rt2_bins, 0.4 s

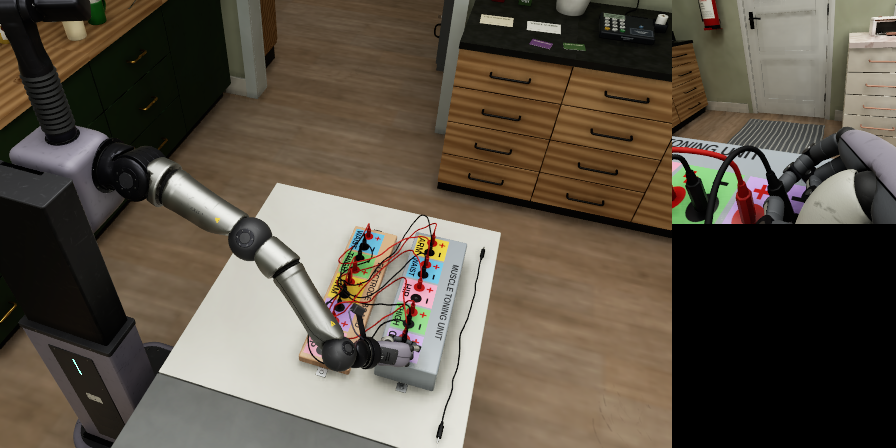R 56 -774 98, 79 -6 -61, -6 -100 2, 1, tips 16 28 90, 15 47 92, 5 38 52, -8 37 46. Base. Camera -705 -875 1185, 68 24 -69, 34 -94 1

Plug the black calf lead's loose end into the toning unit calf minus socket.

0 127 128 126 126 125 128 255 128 128 128 128 128 128 128 128 128 128 128 128 128 128 128
